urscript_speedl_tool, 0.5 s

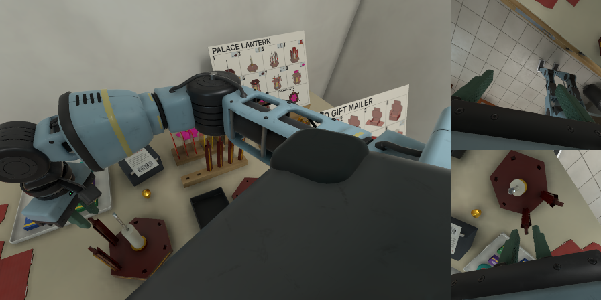R -303 430 207, 0 100 -1, -9 -1 -100, 24. L -434 246 -215, -1 100 0, 71 0 71, 110. Base. Head -45 46. Camera 1393, 0 72 69, 100 0 0

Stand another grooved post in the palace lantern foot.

speedl(in_tool([0.037, -0.044, -0.052, 0.00, -0.01, 0.68]), a=5) # right
rq_move(200) # right
speedl(in_tool([0.000, 0.000, 0.000, 0.00, 0.00, 0.00]), a=5) # left
rq_move(0) # left
set_base([0.000, 0.000, 0.000])
set_head([0.00, 0.00])
